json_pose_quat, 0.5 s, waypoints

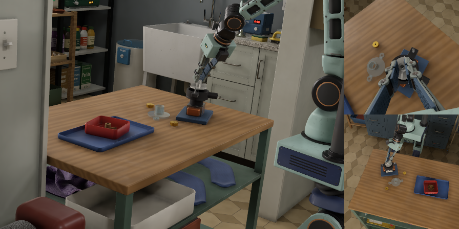R 527 18 1034, 54 -17 -83, -30 -95 0, 16. Base. Camera -704 1561 1469, 63 -72 -28, -73 -67 10
{"arm": {"position": [0.527, 0.018, 1.034], "rotation": [0.047, 0.944, -0.146, 0.291], "gripper": 0.016}, "base": [0.000, 0.000, 0.000]}

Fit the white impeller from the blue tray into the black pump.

{"arm": {"position": [0.526, 0.018, 1.026], "rotation": [0.047, 0.944, -0.150, 0.291], "gripper": 0.000}}
